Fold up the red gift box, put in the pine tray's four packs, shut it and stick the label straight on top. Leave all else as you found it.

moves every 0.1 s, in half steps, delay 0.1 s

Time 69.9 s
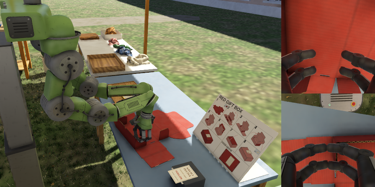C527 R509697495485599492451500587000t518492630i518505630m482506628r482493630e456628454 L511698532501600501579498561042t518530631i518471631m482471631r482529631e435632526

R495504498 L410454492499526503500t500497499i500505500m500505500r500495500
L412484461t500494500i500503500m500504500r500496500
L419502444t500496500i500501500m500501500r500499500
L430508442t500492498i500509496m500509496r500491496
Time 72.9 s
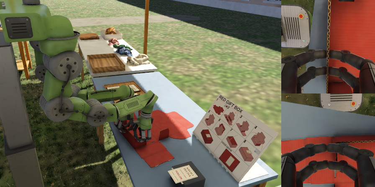C527 R509697494485599492451499587000t518492630i518505630m482506628r482493630e456629454 L486701521499600500586500551000t519506630i518492630m482492630r482506630e410643523

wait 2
L498506501
R496500499 L498512501
R503472501504500492500 L497514499
R517444511509500484500t500502499
R554448532512498479500
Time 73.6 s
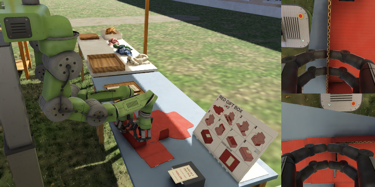C527 R509695495487599493451500587000t518492630i518505630m482507629r482493630e455628453 L486701521500600500586500551000t519506629i518492630m482492630r482506630e410643523

R588470551513498476500
R607486562514498474500
R610490565516498473500
R612492564518498472500
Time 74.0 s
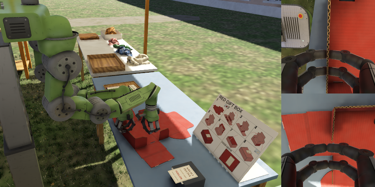C527 R525687504504600502450500586000t518492630i518505630m482507629r482493630e461627457 L486701521500600501586500551000t519506629i518492630m482492630r482506630e409644523

R609494563518500472500m500499500
R609504561514500474500
R607516562513500476500m500498500
R594534556512500479500t500501499
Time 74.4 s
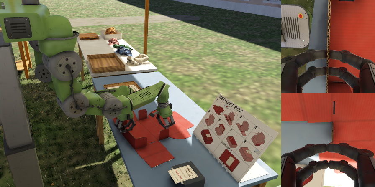C527 R549687518521597513449500586000t518492630i518505630m482507629r482493630e473625465 L486701521500600501586500551000t519506629i518492630m482492630r482506630e410644523

R575550543510500481500
R540566522r500503498
R510570503504500494500
R496548495
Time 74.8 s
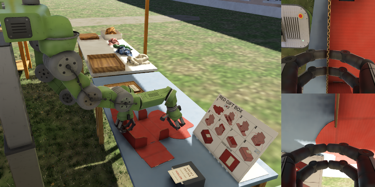C527 R565696527531593518449500586000t518492630i518505630m482506630r482493630e484621472 L486701521500600500586500551000t519506629i518492630m482492630r482506630e409644523

Rr500503499
hold
hold
R492510496m500498499
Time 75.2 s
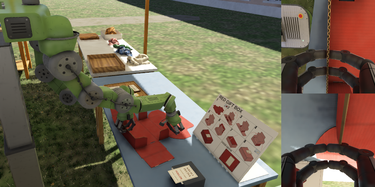C527 R564702526532593519449500586000t518492630i518505630m482506630r482493630e484623472 L486701521500600500586500551000t519506629i518492630m482492630r482506630e409644523

R486520490
R481516488
R481502488
R479486488498500505500
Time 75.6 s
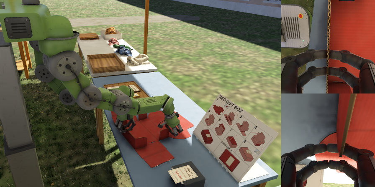C527 R562705525532593519449500586000t518492630i518505630m482507630r482494630e481625470 L486701521500600500586500551000t519506629i518492630m482492630r482506630e409644523

R479474488493500511500
R474470486490500514500
R468470482489500517500
R460474478488498519500
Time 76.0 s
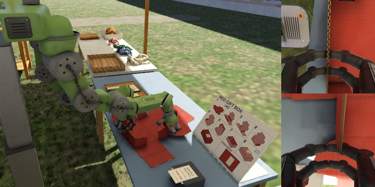C527 R558700523527595516449500586000t518492630i518505630m482507630r482494630e479625469 L486701521500600500586500551000t519506629i518492630m482492630r482506630e409644523

R457478475487498522500
R451486471487500522500
R451492469487500522500
R449502469487500522500
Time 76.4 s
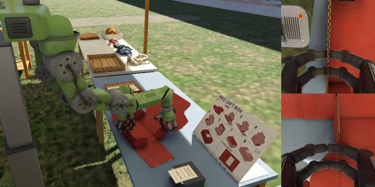C527 R549695518514599508449500586000t518492630i518504630m482507630r482494630e478623469 L486701521500600500586500551000t519506629i518492630m482492630r482506630e410644523

R451506471488500521500
R451506469492500513500
R451502469
R449506469
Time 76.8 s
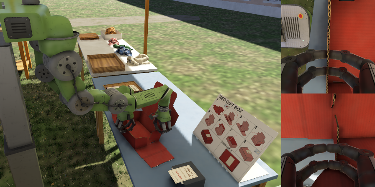C527 R539694512501600500449500586000t518491630i518504629m482507630r482494630e476622467 L486701521500600500586500551000t519506629i518492630m482492630r482506630e410644523

R451510471
R456518473
R460522476r500502498
R467522480
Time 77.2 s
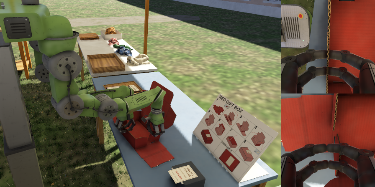C527 R529695506501600500449500586000t518491630i518505630m482506629r482494630e466626460 L486701521500600500586500551000t519506629i518492630m482492630r482506630e410644523

R472520482
R478520487m500499500
R484520491
R492516494
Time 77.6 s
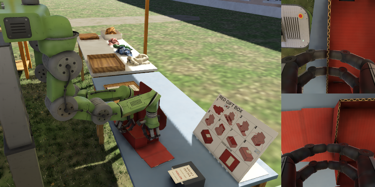C527 R523698502501600500449500586000t518491630i518505630m482505628r482493630e460629457 L486701521500600500586500551000t519506629i518492630m482492630r482506630e410644523

R496514495
R497514497
hold
Rr500502499 Lt500487490i500522484m500522484r500478483
Ri500499500 Lt500495497i500509496m500509496r500491496
Lt500501500i500501500m500500501r500499500
Lt500502500i500499500m500499500r500501500
